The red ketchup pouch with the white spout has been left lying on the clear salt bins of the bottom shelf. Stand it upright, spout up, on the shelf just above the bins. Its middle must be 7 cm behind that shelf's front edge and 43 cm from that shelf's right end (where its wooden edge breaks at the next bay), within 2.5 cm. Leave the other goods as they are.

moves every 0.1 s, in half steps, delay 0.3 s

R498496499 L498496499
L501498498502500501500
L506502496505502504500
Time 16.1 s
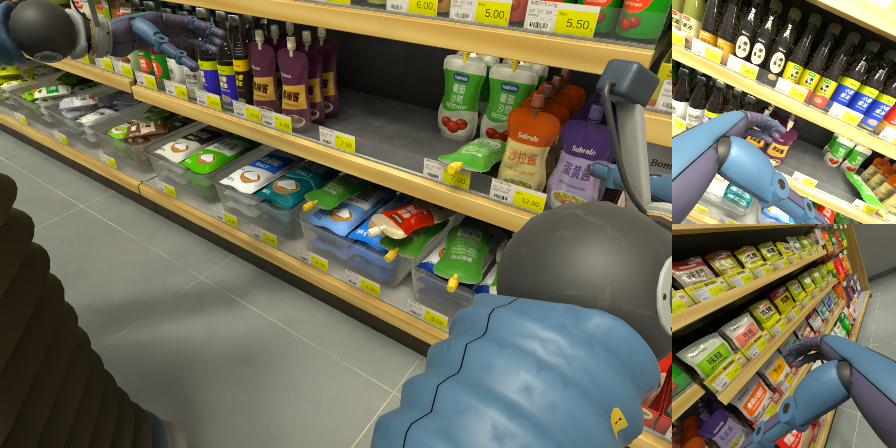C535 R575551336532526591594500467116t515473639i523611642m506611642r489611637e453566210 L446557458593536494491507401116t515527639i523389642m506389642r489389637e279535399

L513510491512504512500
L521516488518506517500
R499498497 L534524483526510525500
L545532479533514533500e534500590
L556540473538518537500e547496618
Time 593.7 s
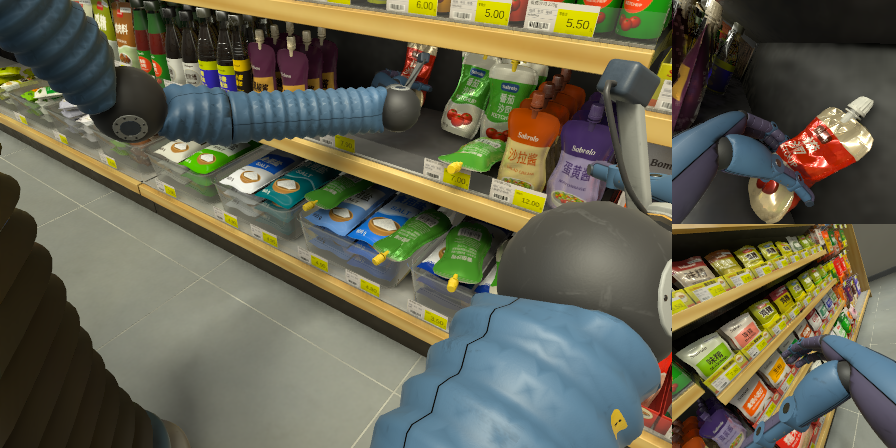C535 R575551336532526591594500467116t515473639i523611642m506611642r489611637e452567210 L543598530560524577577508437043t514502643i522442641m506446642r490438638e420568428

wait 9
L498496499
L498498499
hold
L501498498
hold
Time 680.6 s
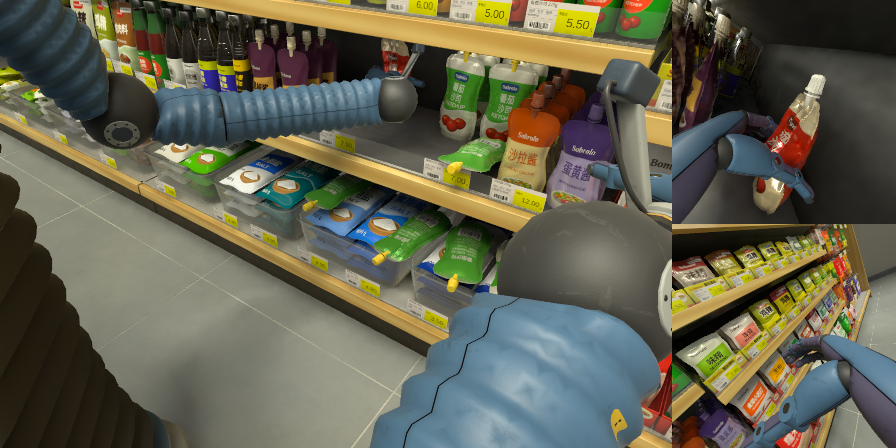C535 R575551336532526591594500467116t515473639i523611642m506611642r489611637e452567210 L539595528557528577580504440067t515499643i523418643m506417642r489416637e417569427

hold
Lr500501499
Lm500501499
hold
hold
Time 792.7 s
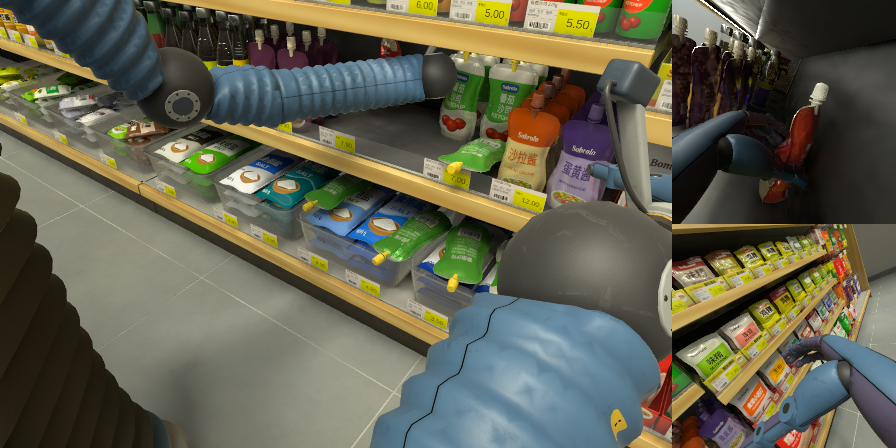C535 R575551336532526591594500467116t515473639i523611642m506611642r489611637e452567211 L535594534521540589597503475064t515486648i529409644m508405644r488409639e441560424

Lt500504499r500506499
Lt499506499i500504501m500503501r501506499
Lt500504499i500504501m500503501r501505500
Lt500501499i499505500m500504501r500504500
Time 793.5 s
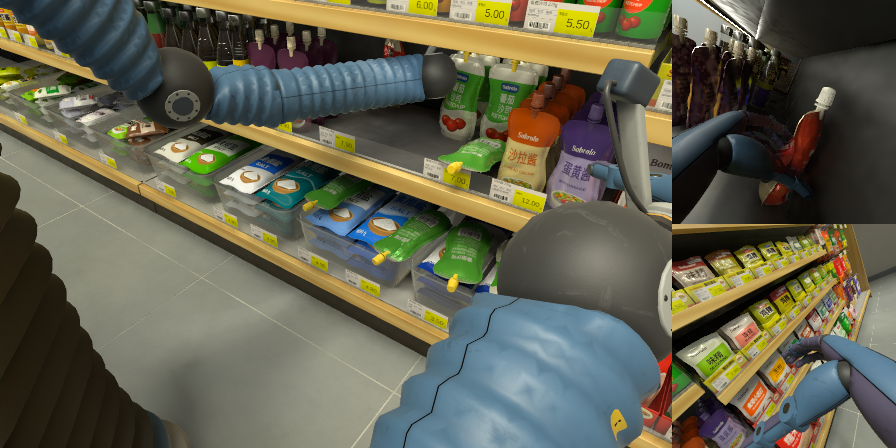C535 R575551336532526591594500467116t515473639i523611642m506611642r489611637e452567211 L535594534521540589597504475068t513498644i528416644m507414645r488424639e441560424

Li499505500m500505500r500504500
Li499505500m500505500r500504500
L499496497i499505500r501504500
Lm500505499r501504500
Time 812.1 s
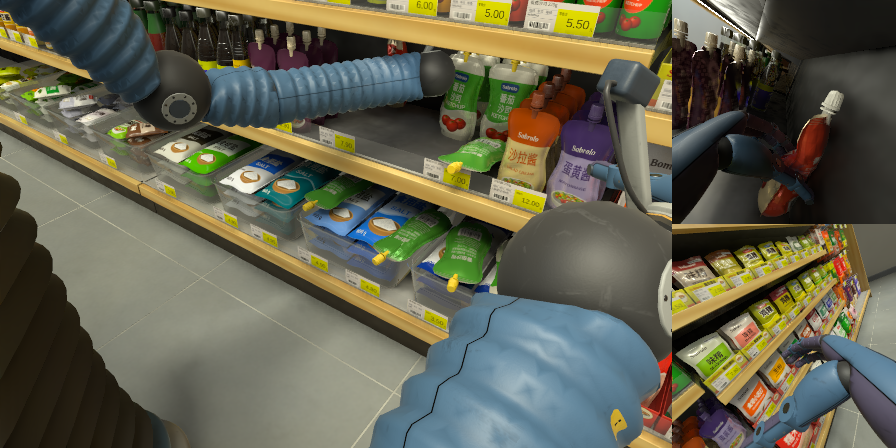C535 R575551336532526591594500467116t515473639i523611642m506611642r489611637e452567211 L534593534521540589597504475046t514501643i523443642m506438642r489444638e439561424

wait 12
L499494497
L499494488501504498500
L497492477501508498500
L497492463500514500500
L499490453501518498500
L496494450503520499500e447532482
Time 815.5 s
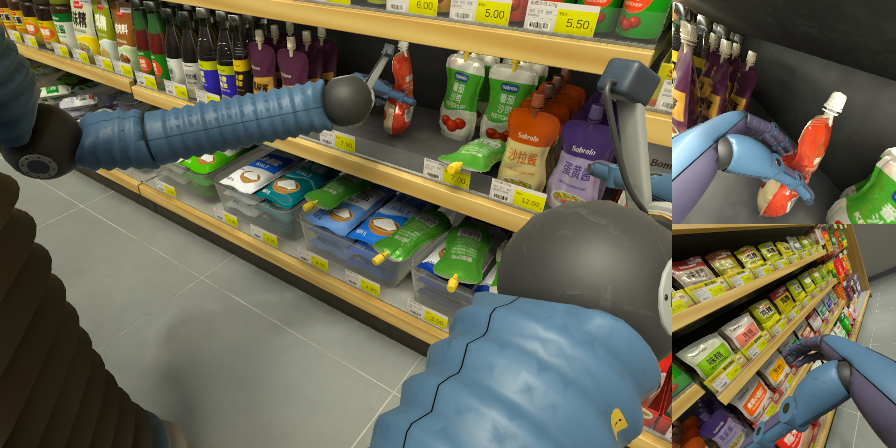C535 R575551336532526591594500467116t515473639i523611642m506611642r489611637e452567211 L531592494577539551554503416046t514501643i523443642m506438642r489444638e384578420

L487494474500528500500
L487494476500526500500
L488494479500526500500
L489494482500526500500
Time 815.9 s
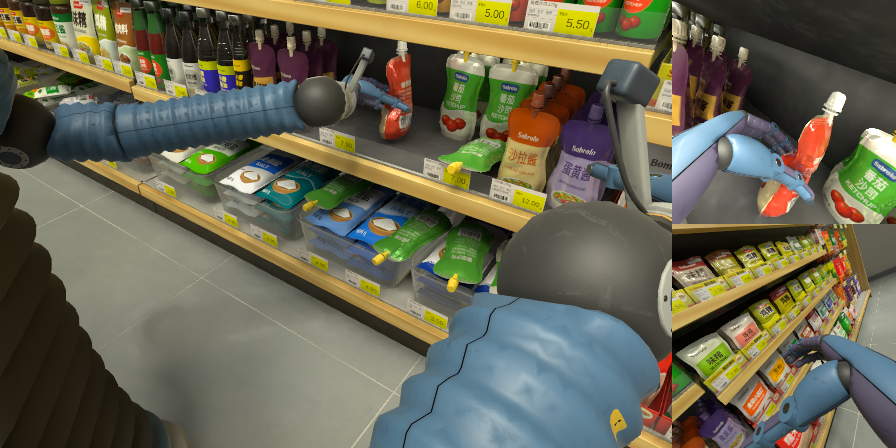C535 R575551336532526591594500467116t515473639i523611642m506611642r489611637e452567211 L529592488585539534536503407046t514501643i523443642m506438642r489444638e372575426

L490494484500526500500
L491494487500526500500
L491494487500526500500
L490494489500526500500
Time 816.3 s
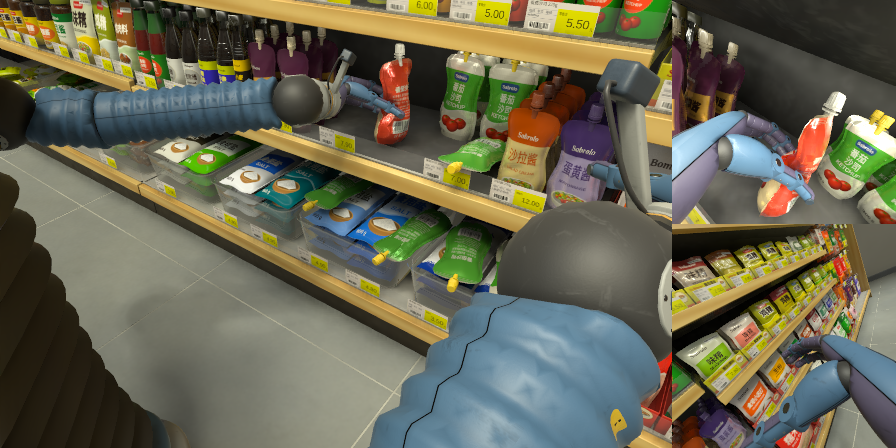C535 R575551336532526591594500467116t515473639i523611642m506611642r489611637e452567211 L527592483590540518518504402046t514501643i523443642m506438642r489444638e363570434

L491494491500524500500
L492494494500524500500
L493494497500524500500
L494494499500524500500
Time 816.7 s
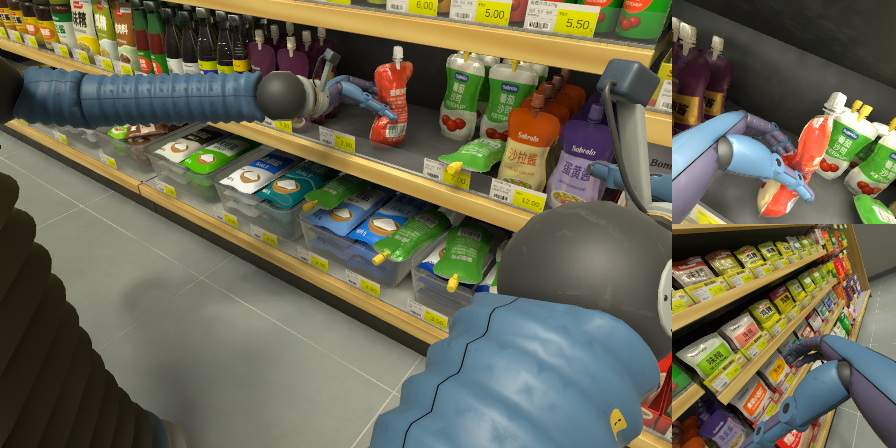C535 R575551336532526591594500467116t515473639i523611642m506611642r489611637e452567211 L526592480592540501500504400046t514501643i523443642m506438642r489444638e356563444

L494494499500522500500
L494494499500522500500e493452558
L494494499500524500500e497440569
L495494502500524500500e501436569
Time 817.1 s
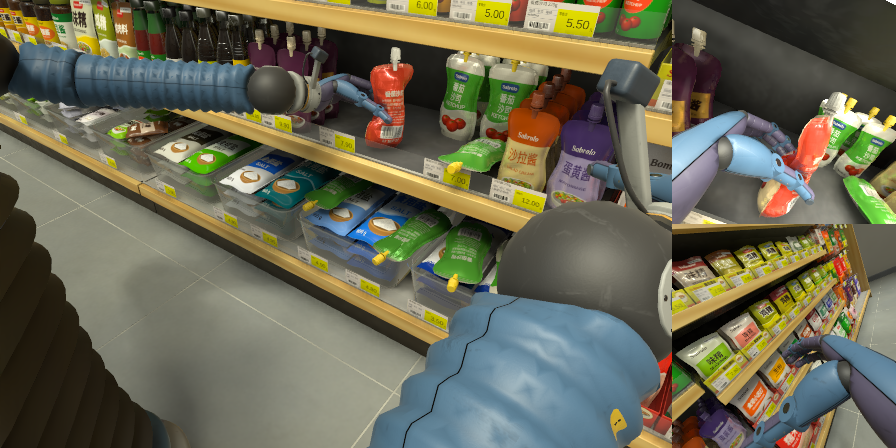C535 R575551336532526591594500467116t515473639i523611642m506611642r489611637e452567211 L525592478591540485483504402046t514501643i523443642m506438642r489444638e352555454

L495494502500522500500e506442560
L495494502500518500500
L495494498500512500500e506470529
L496494498500506500500
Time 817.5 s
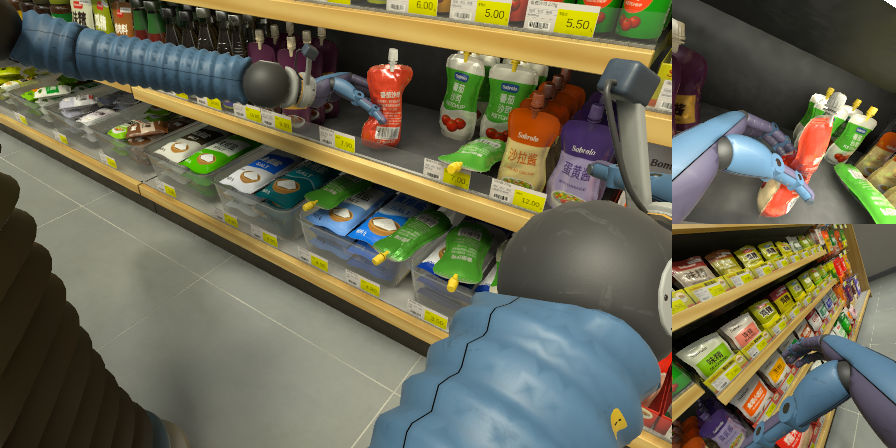C535 R575551336532526591594500467116t515473639i523611642m506611642r489611637e452567210 L524592478587540471467504406046t514501643i523443642m506438642r489444638e351543468

hold
hold
hold
hold
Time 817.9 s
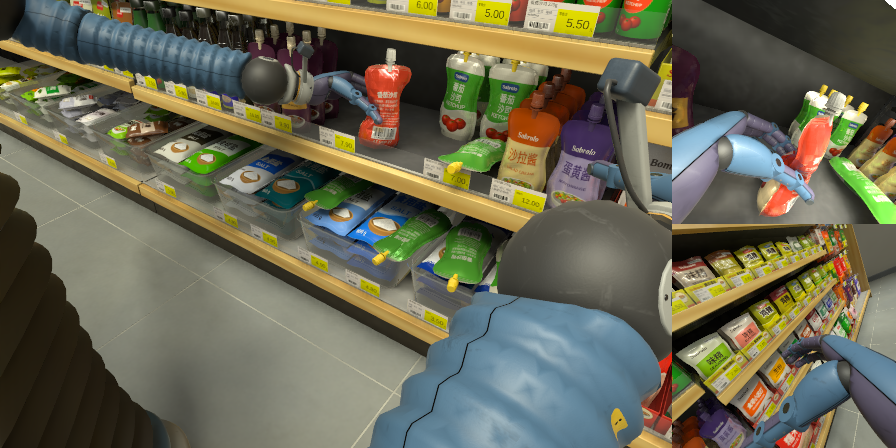C535 R575551336532526591594500467116t515473639i523611642m506611642r489611637e452567210 L523592478585540466461504408046t514501643i523443642m506438642r489444638e352539472

hold
hold
hold
hold
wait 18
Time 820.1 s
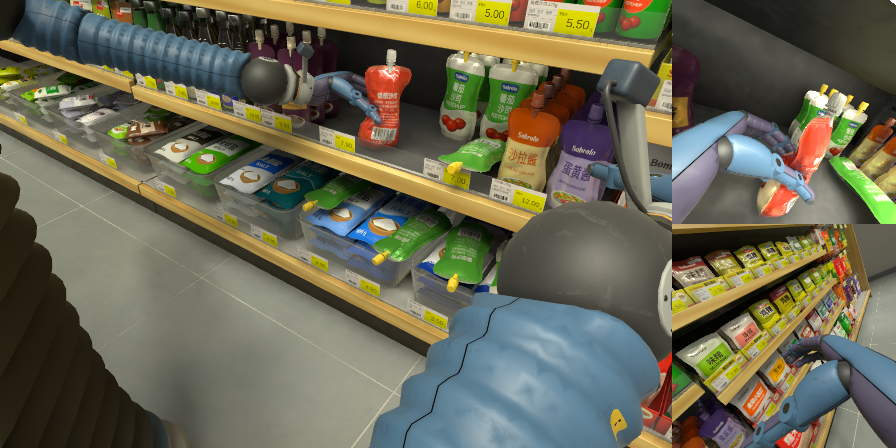C535 R575551336532526591594500467116t515473639i523611642m506611642r489611637e452567210 L523592478585540466461504408046t514501643i523443642m506438642r489444638e352539472

hold
hold
hold
hold
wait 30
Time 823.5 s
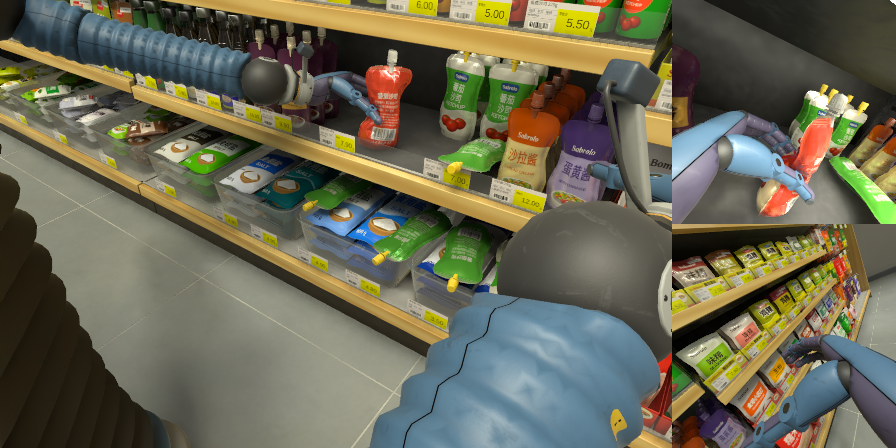C535 R575551336532526591594500467116t515473639i523611642m506611642r489611637e452567210 L523592478585540466461504408046t514501643i523443642m506438642r489444638e352539472

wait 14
L499494497500496500500
L497494497497494501500
L494494493497492501500
L494494493498490499500
L494496493498488499500
L494496495498488499500
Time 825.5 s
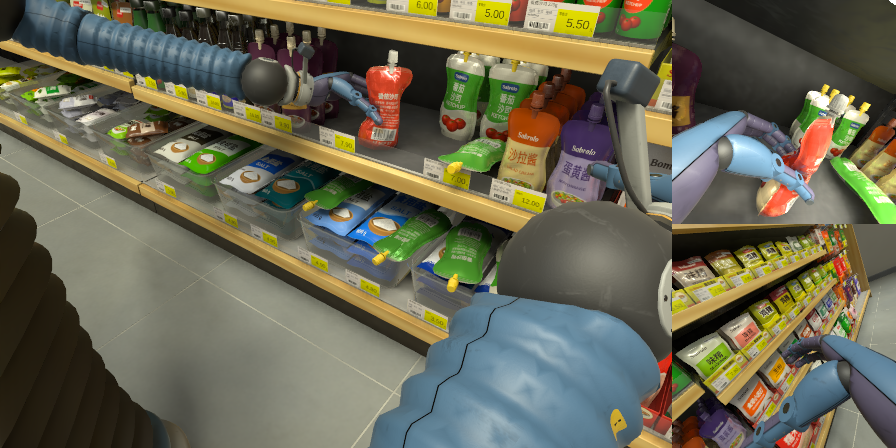C535 R575551336532526591594500467116t515473639i523611642m506611642r489611637e452567210 L523592478586540468464502407046t514501643i523443642m506438642r489444638e351539471

L494494495498490499500e498518481
L494496493498490499500e499518482
L496496494499492502500e500516485
L496498494499494502500e501514487
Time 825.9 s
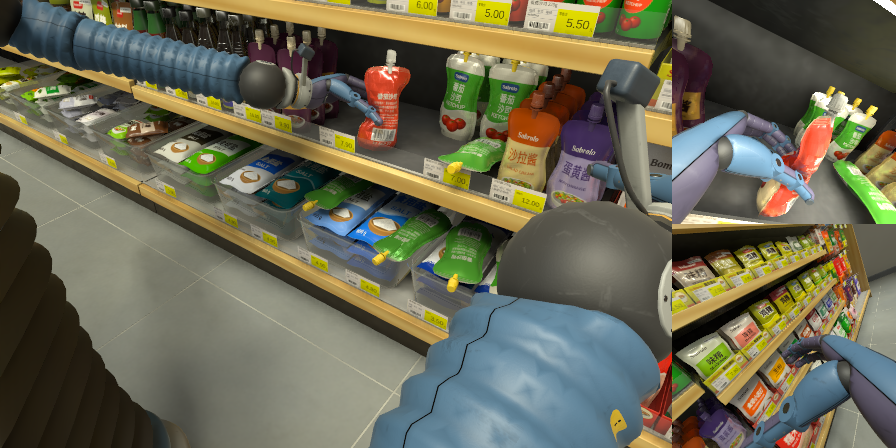C535 R575551336532526591594500467116t515473639i523611642m506611642r489611637e452567210 L522593477588539475472501404046t514501643i523443642m506438642r489444638e350542468

L497498497500496500500e502510492
L496500498e502506495
Le503504497
hold
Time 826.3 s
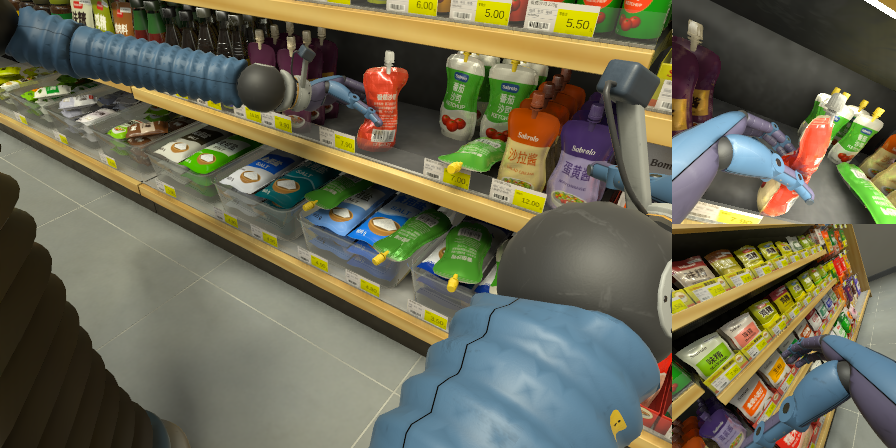C535 R575551336532526591594500467116t515473639i523611642m506611642r489611637e452567210 L521593476589540479477500403046t514501643i523443642m506438642r489444638e350545465

hold
hold
hold
hold
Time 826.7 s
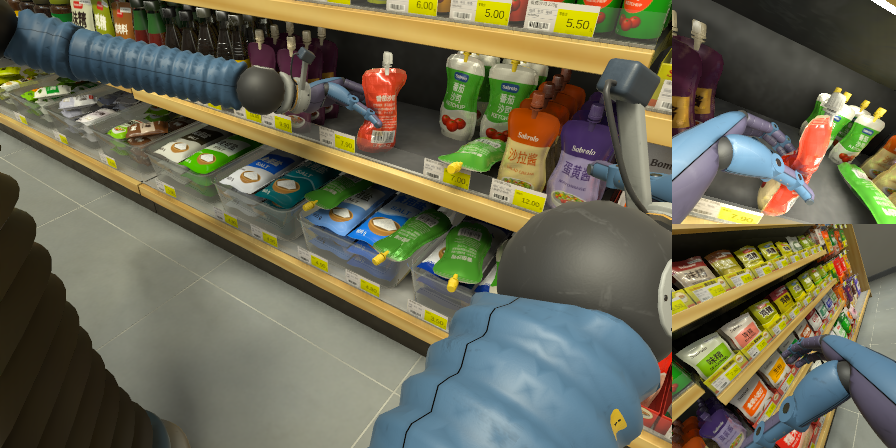C535 R575551336532526591594500467116t515473639i523611642m506611642r489611637e452567210 L521594476590540479477501403046t514501643i523443642m506438642r489444638e350545465

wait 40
L499494497
L499492497
L499492497
L499492497
L497492497
hold
L497494497
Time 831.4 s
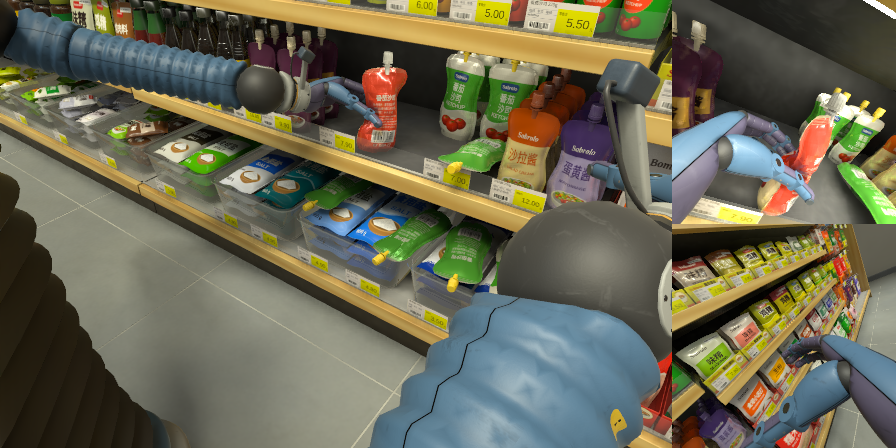C535 R575551336532526591594500467116t515473639i523611642m506611642r489611637e452567210 L521593476590540479477501403046t514501643i523443642m506438642r489444638e350545465

L497494497
L497494497
hold
hold
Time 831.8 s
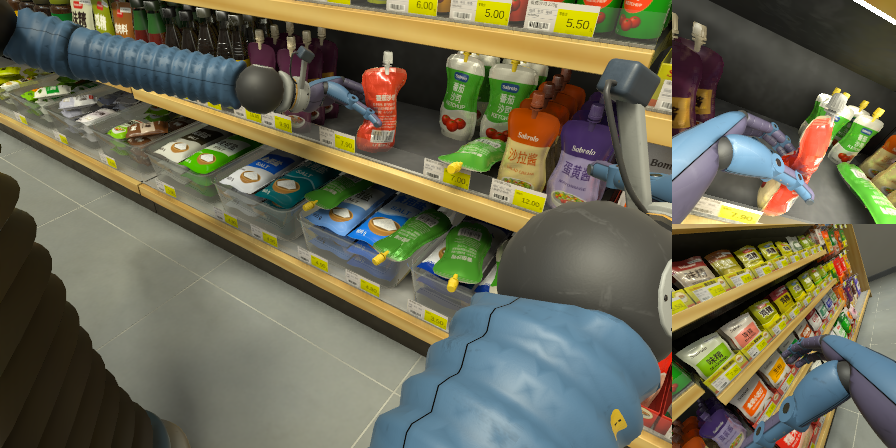C535 R575551336532526591594500467116t515473639i523611642m506611642r489611637e452567210 L521593475590540479477501403046t514501643i523443642m506438642r489444638e349545465

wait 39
L497494497
hold
L495496496
hold
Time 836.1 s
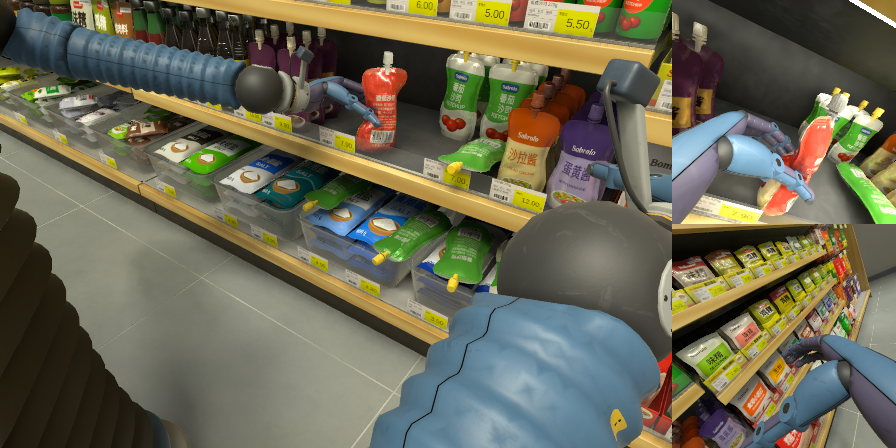C535 R575551336532526591594500467116t515473639i523611642m506611642r489611637e452567210 L521593475590540479477501403046t514501643i523443642m506438642r489444638e349545465

L497494497
hold
hold
hold
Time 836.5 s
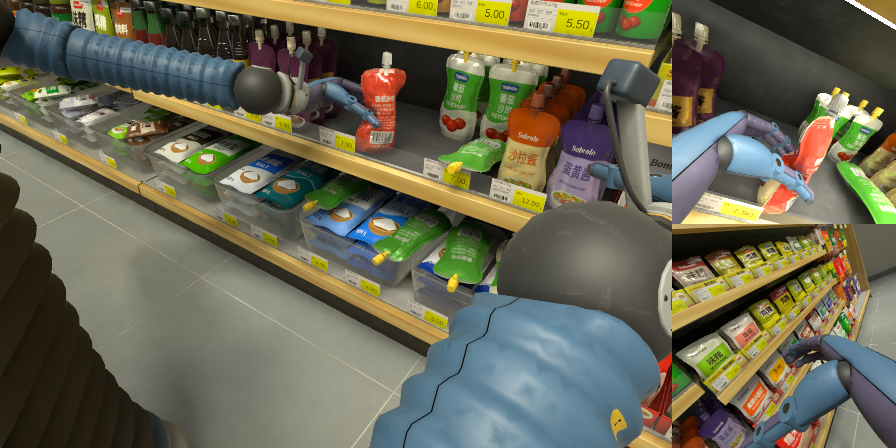C535 R575551336532526591594500467116t515473639i523611642m506611642r489611637e452567210 L520593475590539479477501403045t514501643i523443642m506438642r489443638e349545465

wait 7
L498496499
hold
L498498499
L498498499
L498498499
L498498499
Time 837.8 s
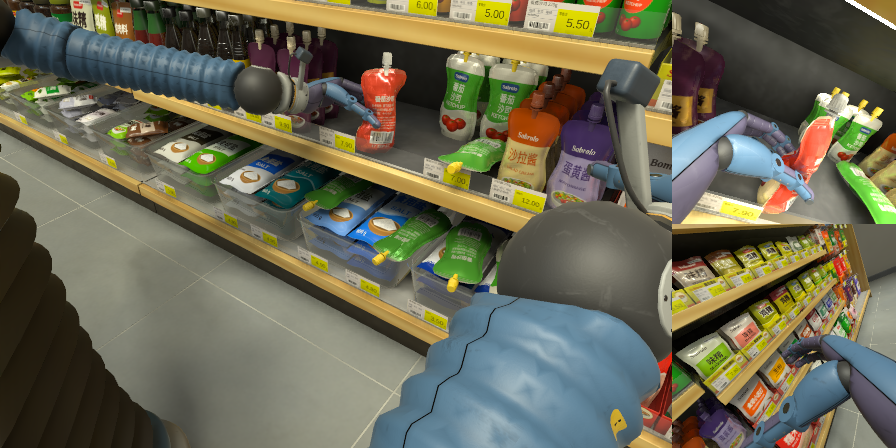C535 R575551336532526591594500467116t515473639i523611642m506611642r489611637e452567210 L520593475590539479477501403045t514501643i523443642m506438642r489443638e349545465

L498500499
hold
hold
hold
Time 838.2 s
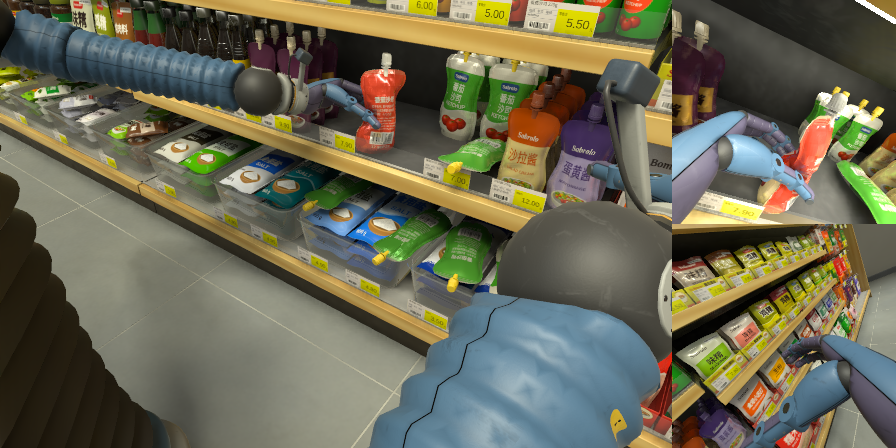C535 R575551336532526591594500467116t515473639i523611642m506611642r489611637e452567210 L520594475590539479477501403045t514500644i523443642m506438642r489443638e349545464

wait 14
L498494499
hold
hold
hold
hold
L501496498t500493501i500504499m500502499r500500499
Lt500497500i501491500m500491500r500488500
Lt501503499i501476501m500481501r500480500
L498496499t501504499i500473500m500478500r501476500
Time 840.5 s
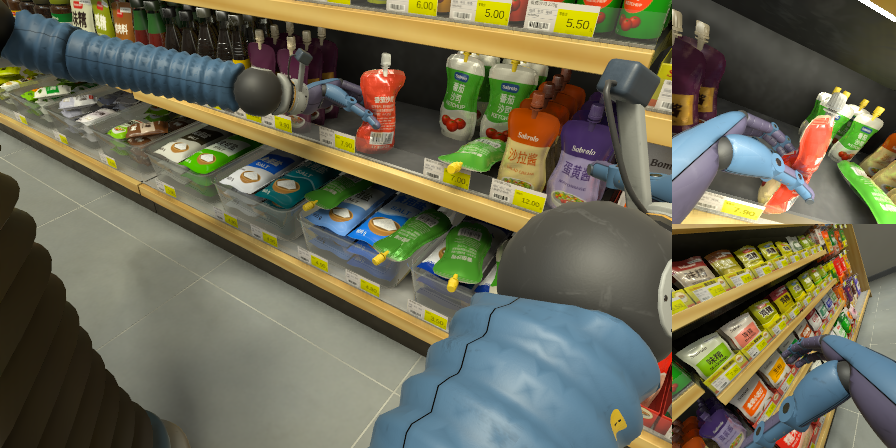C535 R575551336532526591594500467116t515473639i523611642m506611642r489611637e452567210 L520594475590539479477501403045t514500643i523443642m506438642r489443638e349545464

Lt500504499i499479499m499483499
Li499490499m500490499r500488499
Lt499501499i500498499m500498499
Li500502500
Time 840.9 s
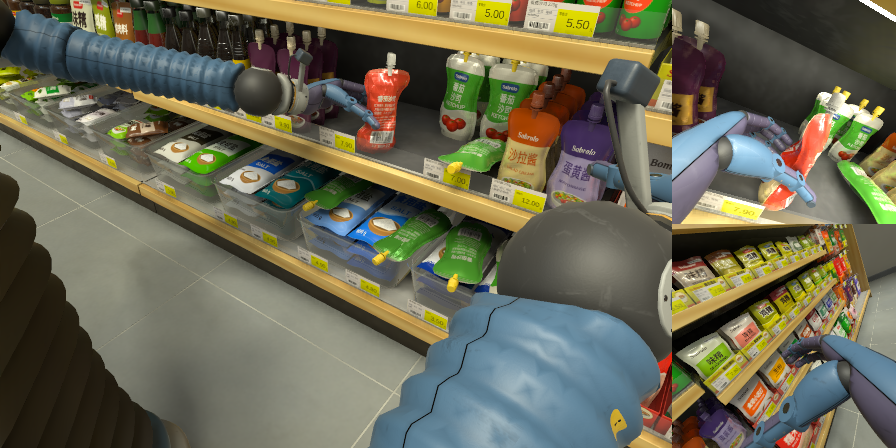C535 R575551336532526591594500467116t515473639i523611642m506611642r489611637e452567210 L520594475590540479477501403077t516505642i523413643m506413643r490418638e349545465

Lm500502500
hold
hold
hold
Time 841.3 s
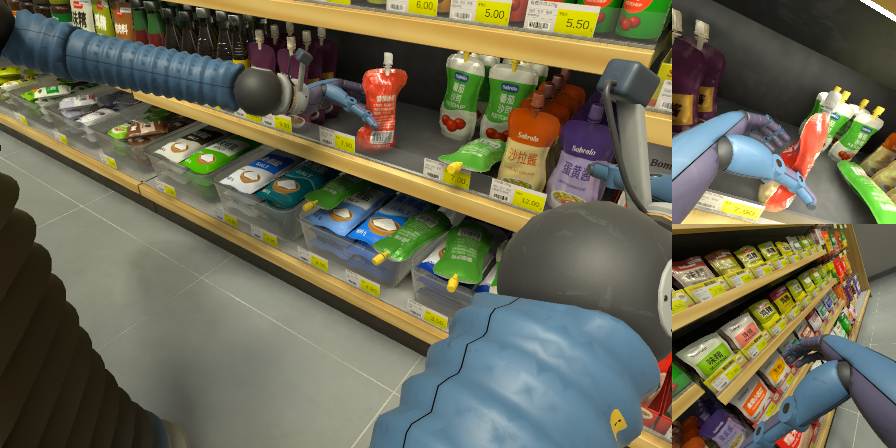C535 R575551336532526591594500467116t515473639i523611642m506611642r489611637e452567210 L520594475589540479477500403079t515506642i523411642m506411642r489412638e349545465

hold
Lt499500500
hold
hold
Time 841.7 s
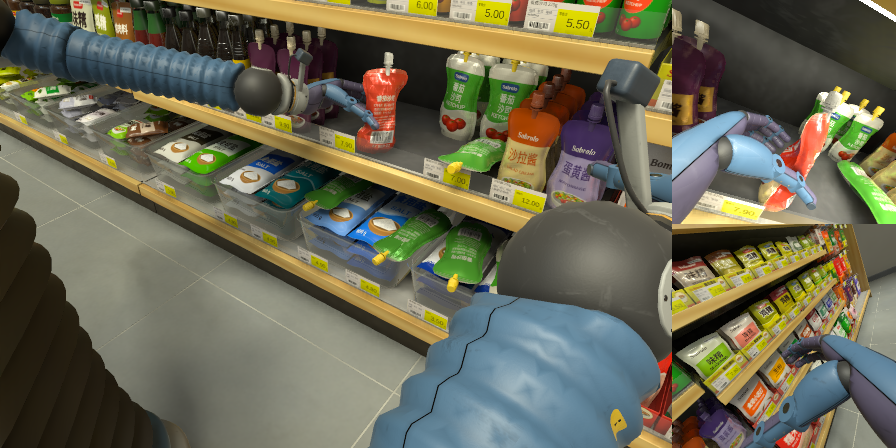C535 R575551336532526591594500467116t515473639i523611642m506611642r489611637e452567211 L520594475589540479477500403079t515506642i523412642m506412642r489412638e349545465

Lt500499500
hold
hold
Lt500499500
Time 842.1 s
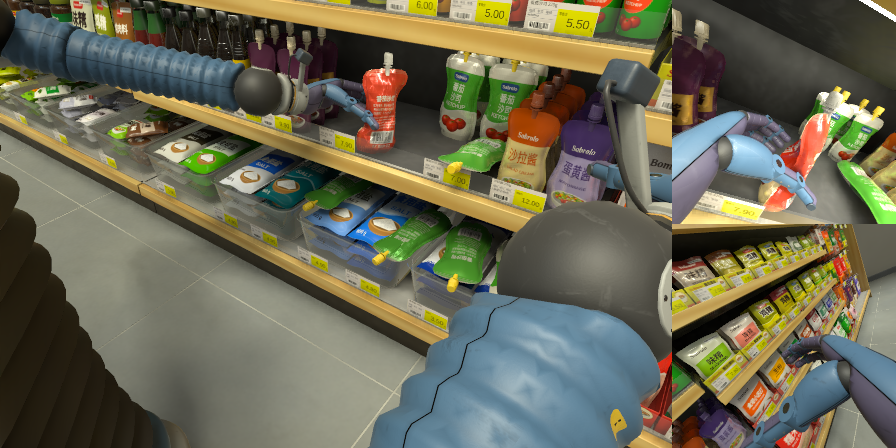C535 R575551336532526591594500467116t515473639i523611642m506611642r489611637e452567211 L520594475589540479477500403080t515506641i523412642m506412642r489412638e349545465

hold
hold
hold
hold
Lt499500500
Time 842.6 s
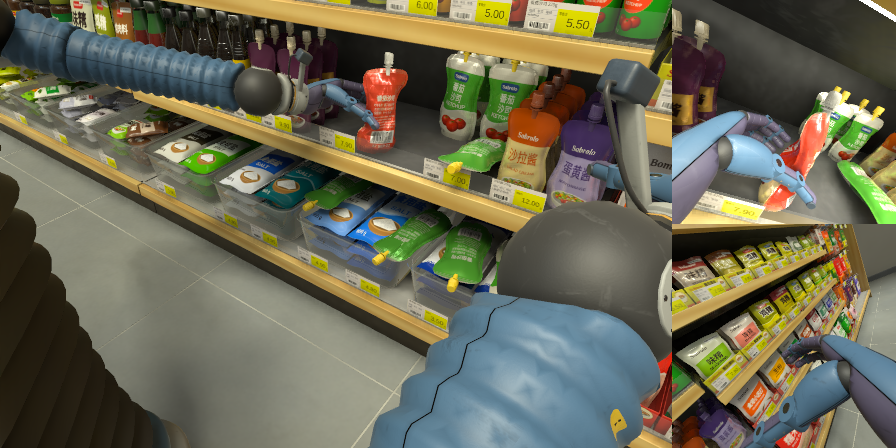C535 R575551336532526591594500467116t515473639i523611642m506611642r489611637e452567211 L520594475589540479477500403078t515505642i523412642m506412642r489412638e349545465

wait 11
Lt500499500
Lt500502499i500498500m500498500r500497500
Lt500504499i500496500m500496500r500496500
Lt500505499
hold
hold
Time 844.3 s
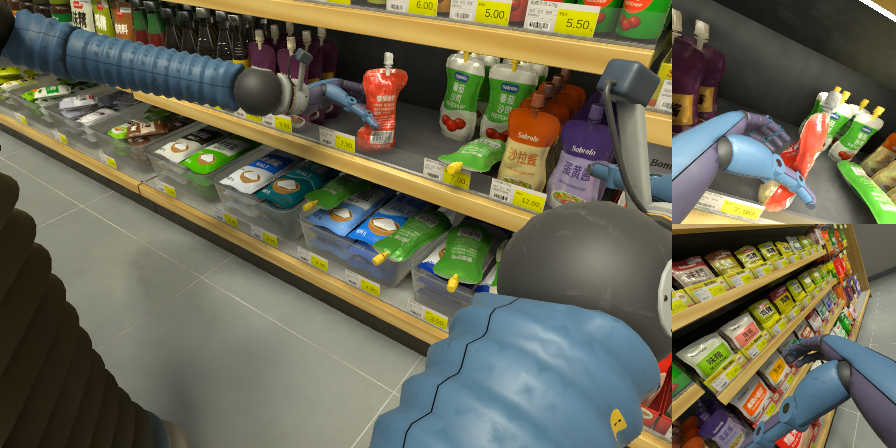C535 R575551336532526591594500467116t515473639i523611642m506611642r489611637e452567211 L520594475589540479477500403080t515506642i523411642m506411642r489410638e349545465

hold
hold
hold
Lt500499501
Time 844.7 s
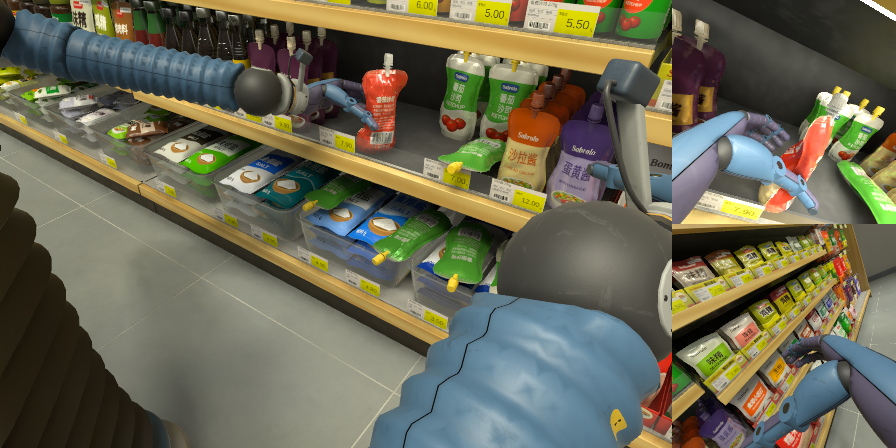C535 R575551336532526591594500467116t515473639i523611642m506611642r489611637e452567211 L520594475589540479477500403088t515511641i523408642m506408642r489408638e349545465

hold
hold
Lt499499500
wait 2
Lt500499500
hold
Lt500498500
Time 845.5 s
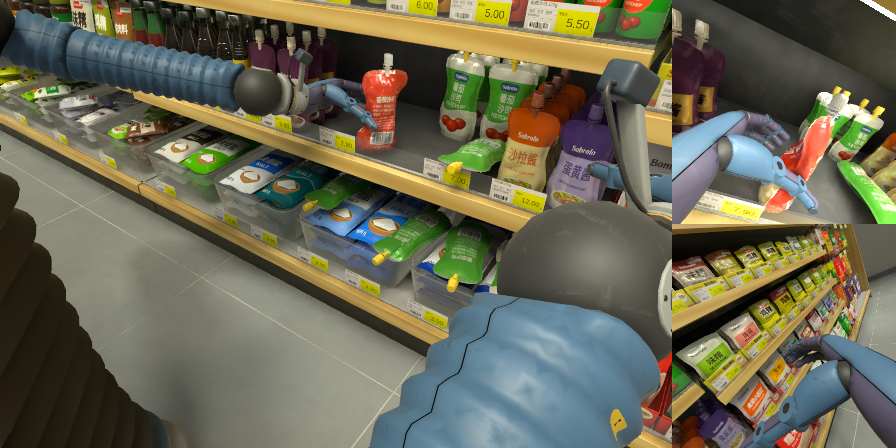C535 R575551336532526591594500467116t515473639i523611642m506611642r489611637e452567210 L520594475589540479477500403087t514510641i523408642m506408642r489408638e349545465

hold
hold
Lt500499501
hold
hold
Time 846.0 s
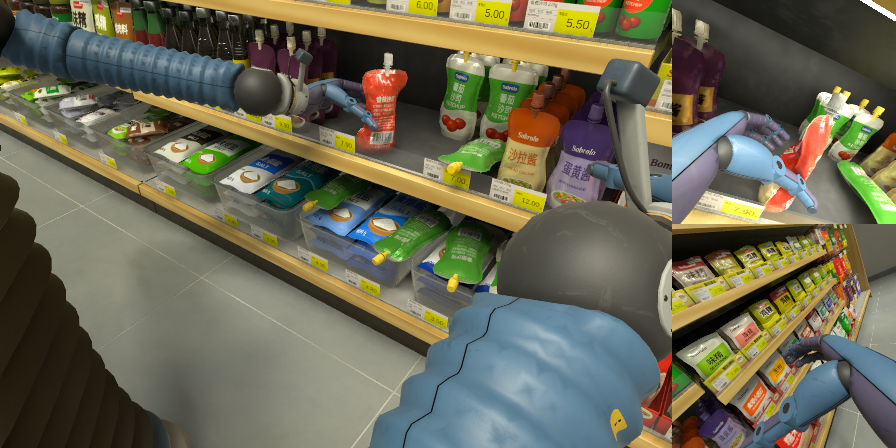C535 R575551336532526591594500467116t515473639i523611642m506611642r489611637e452567210 L520594475589540479477500403086t515509641i523408642m506408642r489408638e349545465

Lt501500500
hold
hold
hold
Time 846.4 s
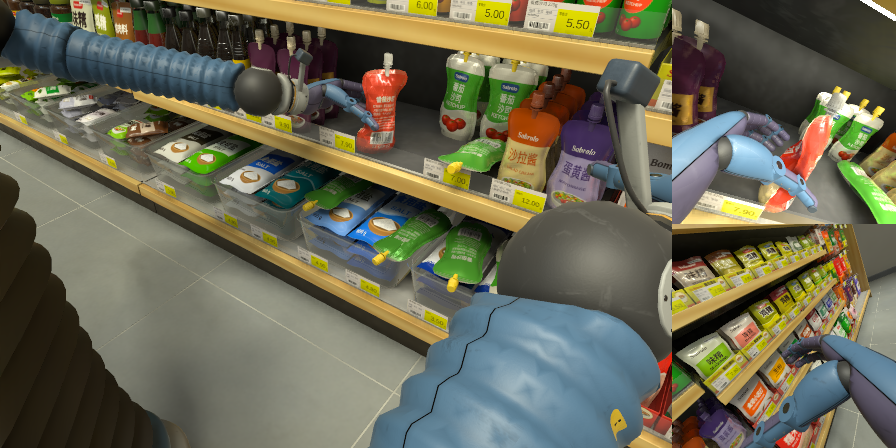C535 R575551336532526591594500467116t515473639i523611642m506611642r489611637e452567210 L520594475589540479477500403086t515508642i523408642m506408642r489408638e349545465

hold
hold
Lt499500500
hold
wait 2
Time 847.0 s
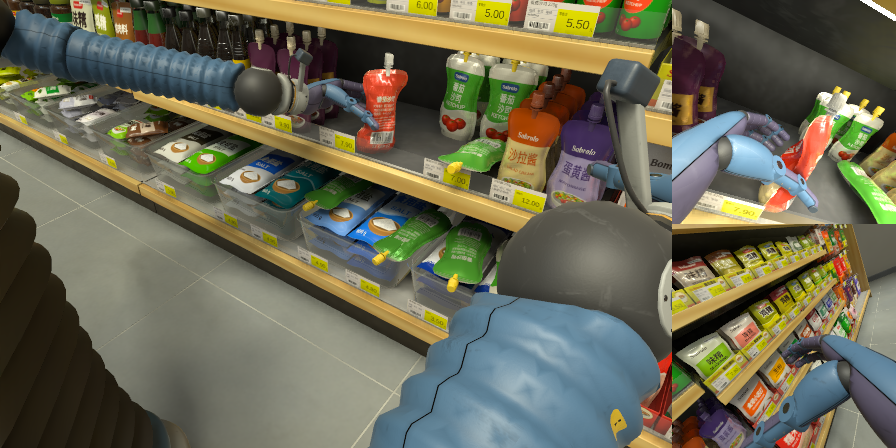C535 R575551336532526591594500467116t515473639i523611642m506611642r489611637e452567210 L520594475589540479477500403086t516509642i523408642m506408642r489408638e349545465

hold
hold
Lt500500499
hold
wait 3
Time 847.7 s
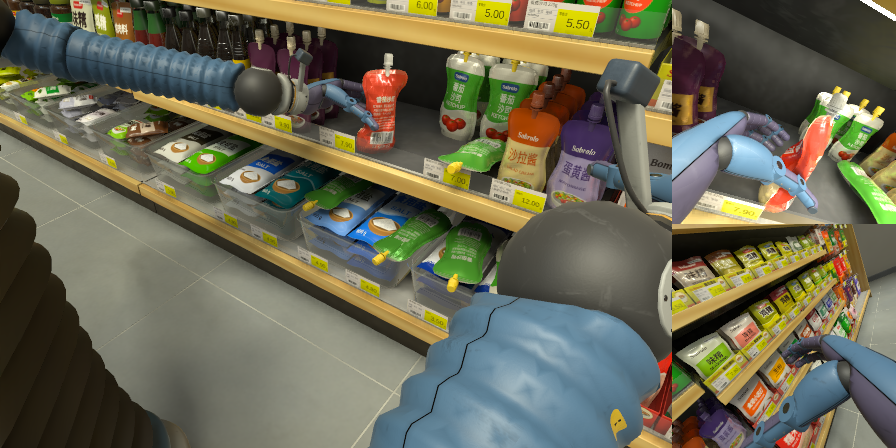C535 R575551336532526591594500467116t515473639i523611642m506611642r489611637e452567210 L520594475589540479477500403087t515509641i523408642m506408642r489408638e349545465

hold
hold
Lt500500501
hold
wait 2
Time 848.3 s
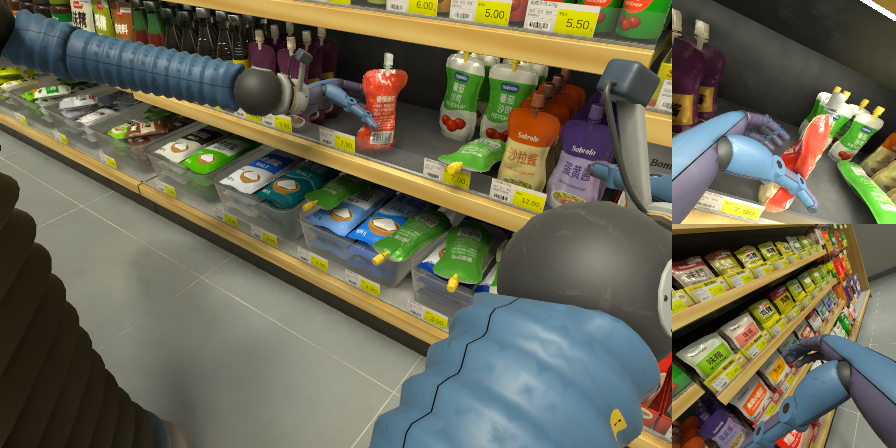C535 R575551336532526591594500467116t515473639i523611642m506611642r489611637e452567210 L520594475589540479477500403086t515509641i523408642m506408642r489408638e349545465

hold
hold
Lt500500499
hold
